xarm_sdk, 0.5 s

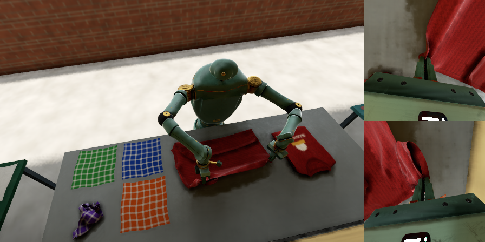R 676 -227 943, 36 0 -93, 93 3 36, 4. L 574 248 869, 9 -7 -99, -93 -36 -6, 4. Base. Camera 1024 -358 1955, -62 5 -78, 13 99 -4
right.set_servo_cartesian([676.4, -227.1, 942.8, 158.8, 0.7, 91.7])
right.set_gripper_position(33)
left.set_servo_cartesian([574.0, 248.0, 869.1, -176.5, -5.5, -68.9])
left.set_gripper_position(29)
base.move(0.0, 0.0, 0.0)

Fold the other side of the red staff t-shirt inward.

right.set_servo_cartesian([606.3, -230.3, 963.7, 158.8, 0.2, 91.7])
right.set_gripper_position(43)
left.set_servo_cartesian([553.4, 246.7, 874.9, -172.9, -7.2, -81.6])
left.set_gripper_position(41)
base.move(0.1, 0.0, 0.0)
